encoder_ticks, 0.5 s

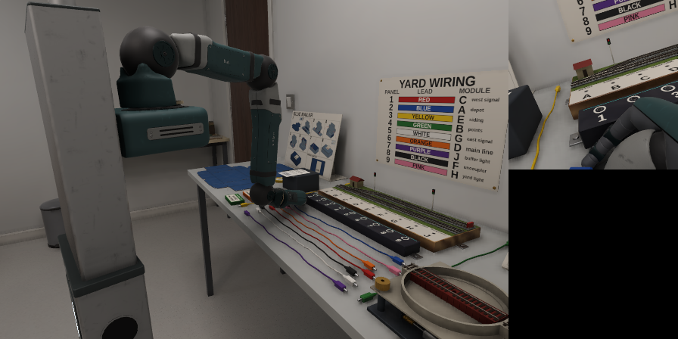R joints -11 89 100 -73 69, 580 141 11, 51 68 -53, 80 -60 0, 2, tips 16 34 124, 16 59 125, 6 44 73. Torso joints 812. Base. Camera -174 -684 417, 56 79 -24, 81 -59 -4
1919,3056,3183,1213,2837,2,16,34,124,16,59,125,6,44,73,812,0,0,2048

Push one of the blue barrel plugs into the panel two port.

1931,2924,3294,1252,2654,0,15,40,123,17,53,124,6,44,68,812,0,0,2048
